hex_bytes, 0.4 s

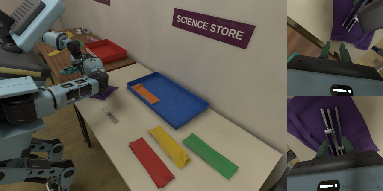R -343 689 964, 0 100 1, 71 -1 70, 45. L -439 632 1080, 18 98 -10, -42 -1 -91, 31. Base. Camera 714, 1 62 79, 100 -2 0

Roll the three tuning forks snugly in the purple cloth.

83C88B739800800800A3C800800800800800800B76800800800
